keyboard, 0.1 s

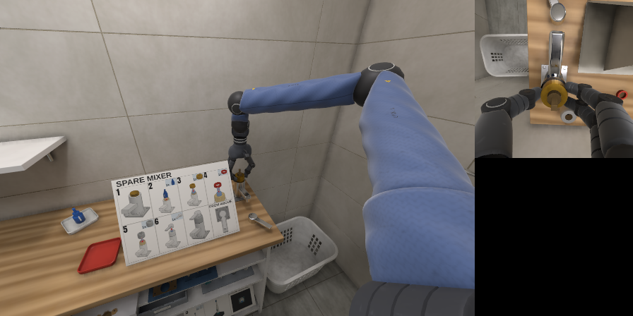R 10 483 708, -1 100 0, -95 0 -32, 38, tips 0 -32 176, 15 29 177, -15 28 177. Base. Camera 615, 0 48 88, 100 0 0

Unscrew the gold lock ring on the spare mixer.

> q10 x15
